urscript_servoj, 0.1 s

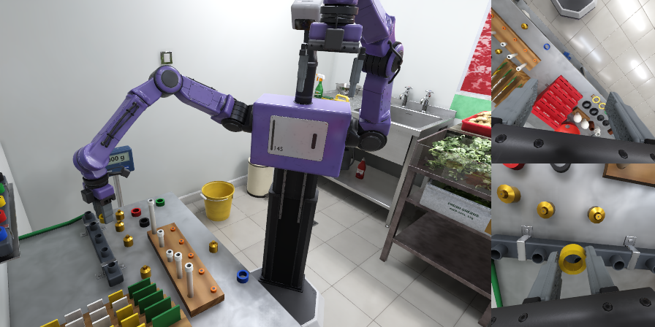R joints 139 42 -10 79 -12 -62 18, 489 -549 114, -1 1 -100, 35 94 0, 35. L joints 159 -5 30 45 57 -151 90, 460 73 581, 0 0 -100, 0 100 0, 94. Torso joints 812. Base. Camera 1106 76 704, -87 -23 -44, -28 96 4
servoj([2.4189, 0.7299, -0.1783, 1.3704, -0.2020, -1.0815, 0.3055]) # right
rq_move(161) # right
servoj([2.7767, -0.0951, 0.5174, 0.7831, 0.9895, -2.6421, 1.5706]) # left
rq_move(0) # left
set_torso([0.812])
set_base([0.000, 0.000, 0.0000])

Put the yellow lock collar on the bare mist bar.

servoj([2.2868, 0.7116, -0.0756, 1.1761, -0.1261, -1.1933, 0.3130]) # right
rq_move(171) # right
servoj([2.7793, -0.0939, 0.5175, 0.7876, 0.9881, -2.6397, 1.5691]) # left
set_base([0.000, 0.000, 0.0001])
